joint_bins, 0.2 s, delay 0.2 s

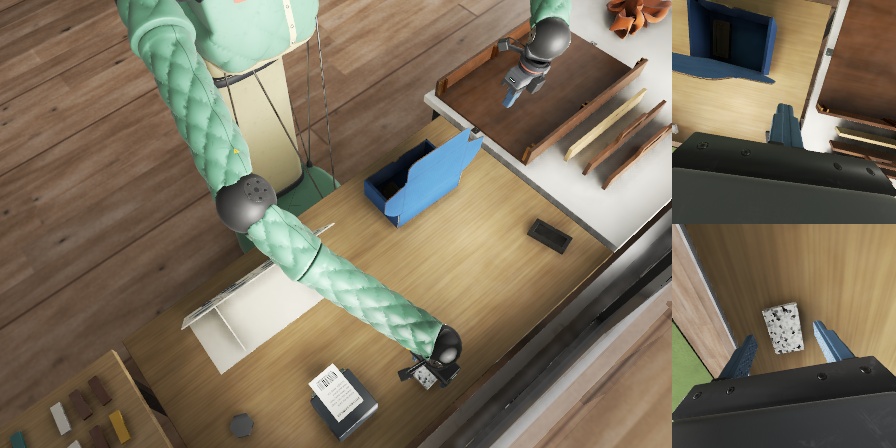R joints 75 11 -115 41 102 -61 -68, 993 -122 44, -1 0 -100, -99 -14 1, 79. L joints 96 73 -111 116 96 -75 43, 620 419 313, -14 -14 -98, -4 99 -14, 0. Torso joints 901. Base. Camera 1163 -440 1333, -43 25 -87, 57 82 -5

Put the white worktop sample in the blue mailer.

124 126 129 122 126 130 126 184 128 128 128 128 128 128 128 0 128 128 128 128
